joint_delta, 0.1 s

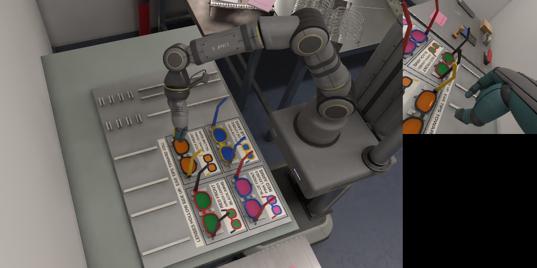R joints 31 28 12 87 -146 -70 73, 498 -60 171, 2 -1 -100, 29 96 0, 14, tips 12 21 104, 13 58 106, 6 37 62. Torso joints 569. Base. Camera 715 460 1088, -25 -46 -85, -93 35 9

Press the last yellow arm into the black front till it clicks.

R458455516589530583522501t500501500i500500500m500500500 B500500500
